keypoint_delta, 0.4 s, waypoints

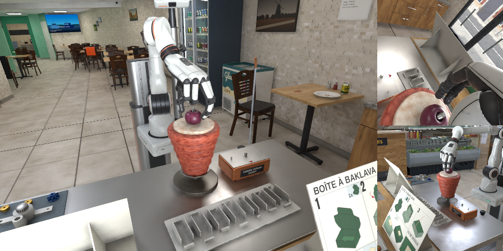R 6 266 733, -3 100 -6, 78 -2 -62, 84, tips 21 14 177, 34 119 178, 8 119 178, -14 58 94, -31 56 85. Camera 571, -2 40 91, 100 4 0

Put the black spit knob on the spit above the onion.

R512443514507500486495501517t500507500i500492500m501491500r500500500l500500500
